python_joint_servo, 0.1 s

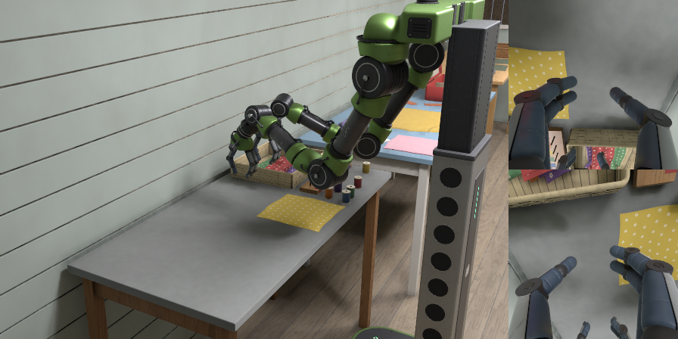R joints -17 22 95 -11 -79 -165, 632 -79 152, 0 0 -100, -100 1 0, 45, tips 0 -32 146, 12 31 146, -12 31 146. L joints -15 22 96 -10 -78 -167, 633 90 153, 0 0 -100, 100 -1 0, 45, tips 0 32 145, 12 -30 146, -12 -30 147. Torso joints 645. Base. Camera -458 1764 897, 49 -80 -35, -85 -52 -1
right.servo_j([-0.289, 0.387, 1.659, -0.193, -1.371, -2.872])
right.gripper.move(0.045)
right.move_thumb(0.000, -0.032, 0.146)
right.move_index(0.012, 0.031, 0.146)
right.move_middle(-0.012, 0.031, 0.146)
left.servo_j([-0.268, 0.382, 1.670, -0.174, -1.368, -2.908])
left.gripper.move(0.045)
left.move_thumb(0.000, 0.032, 0.145)
left.move_index(0.012, -0.030, 0.146)
left.move_middle(-0.012, -0.030, 0.147)
torso.move(0.645)
base.move(0.000, 0.000, 0.000)

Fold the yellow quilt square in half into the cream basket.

right.servo_j([-0.302, 0.330, 1.736, -0.201, -1.391, -2.864])
right.gripper.move(0.046)
right.move_index(0.012, 0.031, 0.147)
left.servo_j([-0.282, 0.324, 1.746, -0.183, -1.388, -2.900])
left.move_middle(-0.012, -0.031, 0.147)
